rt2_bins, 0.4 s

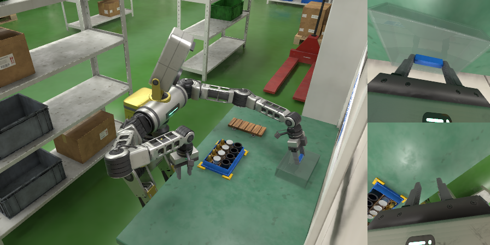R 291 -200 142, 0 0 -100, -51 -86 0, 40. L 687 247 77, 37 -3 -93, 9 100 0, 70. Base. Camera 758 -1018 1059, -41 71 -57, 86 51 1

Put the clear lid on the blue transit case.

0 128 128 128 128 128 128 162 112 123 177 128 129 130 117 128 128 128
